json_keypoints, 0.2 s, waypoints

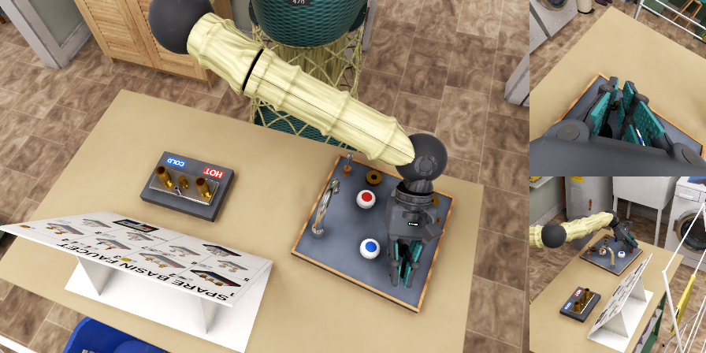R 870 289 70, 66 3 -75, 5 -100 0, 11. Camera 1110 117 834, -47 -14 -87, -17 98 -7
{"arm": {"points": [790.2, 284.6, 159.4, 868.8, 304.0, 69.5, 870.4, 273.2, 69.5]}}

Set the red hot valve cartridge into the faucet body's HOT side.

{"arm": {"points": [786.3, 271.0, 193.9, 865.1, 289.7, 104.2, 866.6, 261.2, 104.2]}}
